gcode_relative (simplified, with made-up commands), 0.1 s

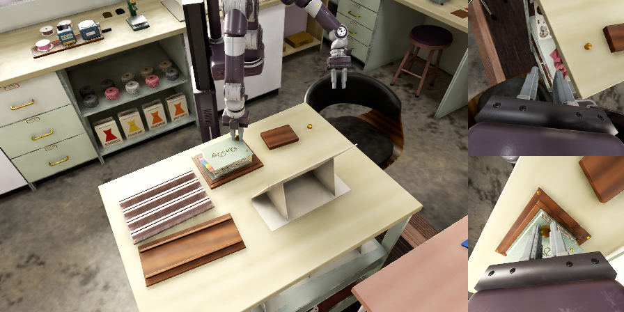R -49 -518 77, 0 1 -100, 94 -34 0, 19. L 435 -323 105, -11 -66 -74, -99 17 -1, 30. Base. Camera -157 -1487 1011, 6 68 -73, 99 -15 -6

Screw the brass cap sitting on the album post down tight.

T1 G91 G1 X-0.5 Y-0.3 Z0.1 A-0.1 B-0.1 C-11.9 S0.0
